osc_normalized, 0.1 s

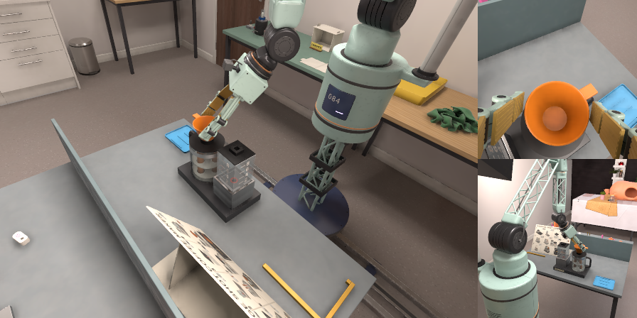R 689 -154 257, 44 -37 -82, -63 -77 1, 106. Camera 1118 428 767, -53 -52 -68, -75 66 7

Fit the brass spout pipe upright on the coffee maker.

[-0.016, 0.013, 0.044, 0.000, 0.000, 0.000, -0.21]
